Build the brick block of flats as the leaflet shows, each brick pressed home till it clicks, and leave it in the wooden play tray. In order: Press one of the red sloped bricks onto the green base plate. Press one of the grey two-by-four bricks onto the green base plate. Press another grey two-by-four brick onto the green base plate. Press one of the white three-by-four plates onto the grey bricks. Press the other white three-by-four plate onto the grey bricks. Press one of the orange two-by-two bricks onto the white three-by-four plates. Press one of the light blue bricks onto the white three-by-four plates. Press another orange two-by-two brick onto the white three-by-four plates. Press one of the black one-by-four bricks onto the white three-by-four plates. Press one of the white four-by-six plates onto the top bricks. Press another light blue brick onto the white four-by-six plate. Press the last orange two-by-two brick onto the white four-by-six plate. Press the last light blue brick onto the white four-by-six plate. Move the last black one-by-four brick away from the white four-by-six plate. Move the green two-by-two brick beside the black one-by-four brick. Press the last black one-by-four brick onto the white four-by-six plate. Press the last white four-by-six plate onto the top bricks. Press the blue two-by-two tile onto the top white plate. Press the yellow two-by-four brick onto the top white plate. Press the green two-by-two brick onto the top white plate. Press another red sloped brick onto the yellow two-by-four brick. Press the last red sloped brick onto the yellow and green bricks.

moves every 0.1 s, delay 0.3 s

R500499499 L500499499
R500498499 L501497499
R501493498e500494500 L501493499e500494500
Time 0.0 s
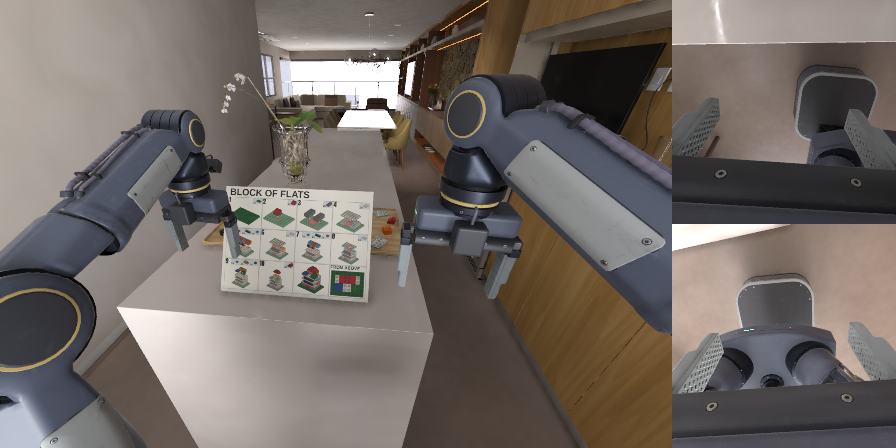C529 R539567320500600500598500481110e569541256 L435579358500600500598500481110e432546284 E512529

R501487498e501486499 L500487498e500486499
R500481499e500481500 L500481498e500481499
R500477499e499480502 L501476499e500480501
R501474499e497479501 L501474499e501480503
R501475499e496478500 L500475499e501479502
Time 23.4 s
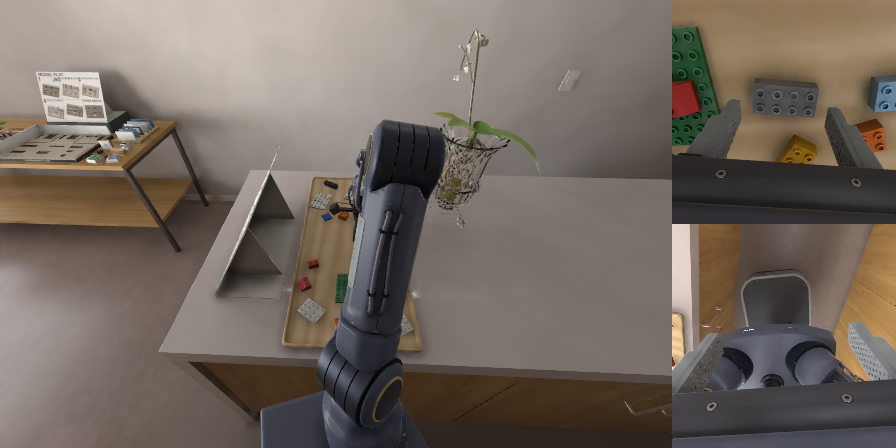C544 R602561235500600500525500403110e557536179 L519658384500600499521501598074e521546326 E576544

L499506499
L499513499500499499500
L499517499
L499517499500500500500
L500512498
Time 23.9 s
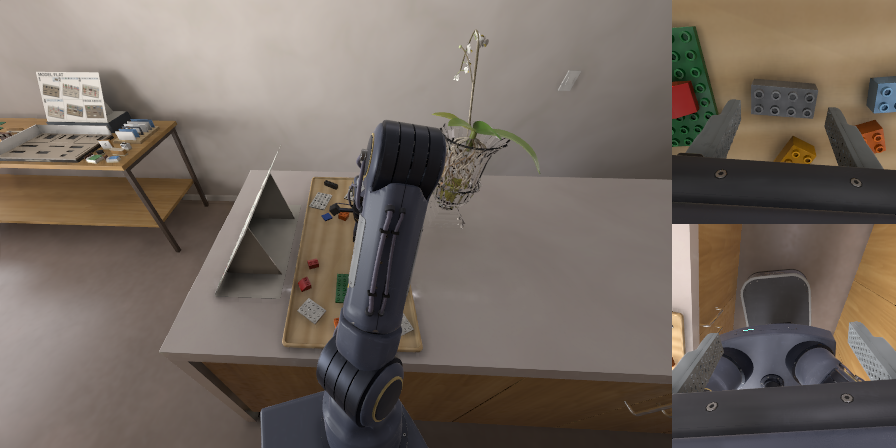C544 R602561235500600500525500403110e557536180 L520659384500600500521500598074e522546327 E576544

L499506498
L499501499
hold
L500499499500500500460
L500499499500500500460
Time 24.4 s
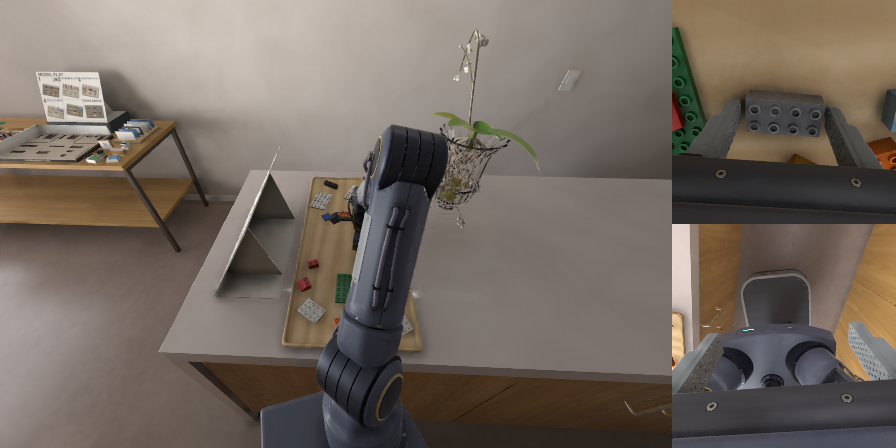C544 R602561235500600500525500403110e557536179 L519667384500600500520500598074e525550331 E576544

L499499499500500500460
L499499499500500500460
L499499499500500500490
L499499499500500500490
L499499499501500500490
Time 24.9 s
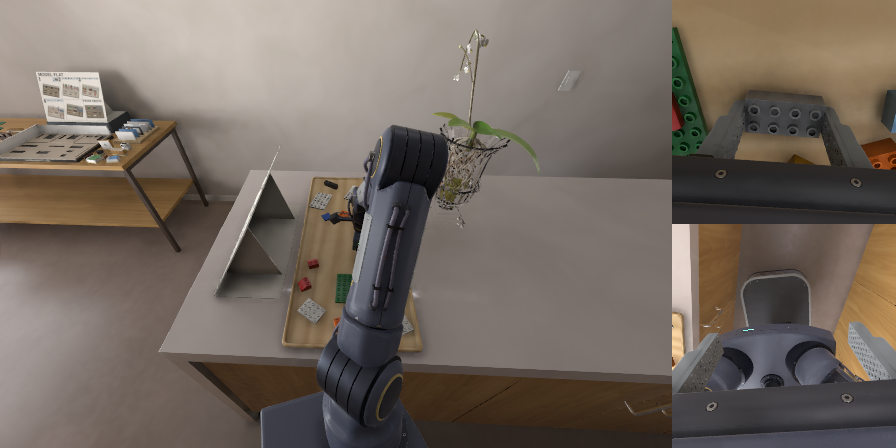C544 R602561235500600500525500403110e557536179 L520667384500600500520500598063e525550332 E576544

hold
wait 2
L499497498
L499487498
L499476497
L494472487500498500500
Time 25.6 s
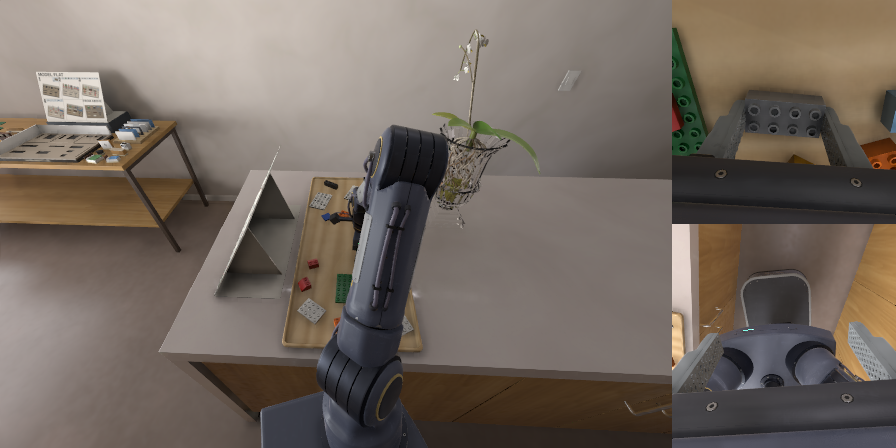C544 R602561235500600500525500403110e557536179 L520667384500600500520500598063e525550331 E576544

L489476474499496500500
L484484461499494500500
L481491454500493500500
L481498453500494500500
L482503457500494500500
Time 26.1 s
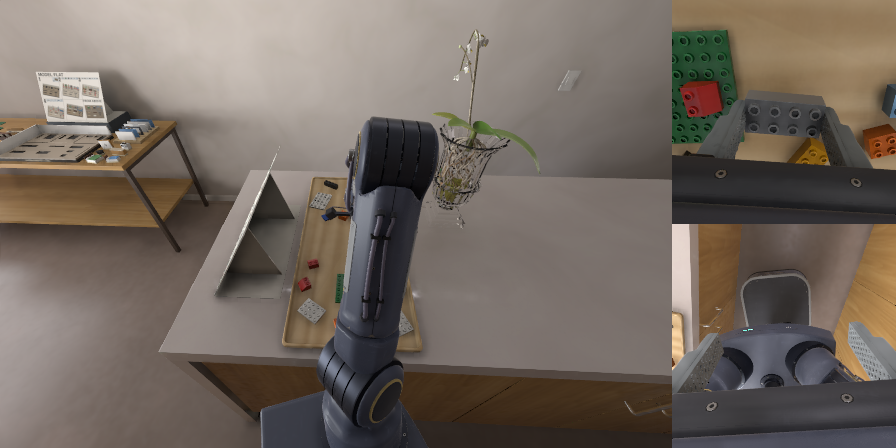C544 R601561235500600500525500403110e557536179 L517656378500600500517500598063e517543322 E576544

L487508468
L492509481499497500500
L496506491
hold
hold
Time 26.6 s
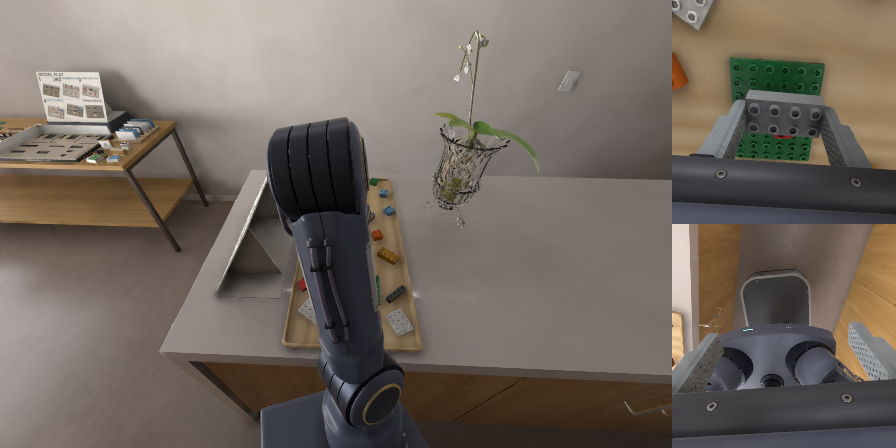C544 R602561235500600500525500403110e557536180 L508657355500600500507500600063e496537307 E576544

L500499499
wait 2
L499502499
L499505499
L500509499
L500511499
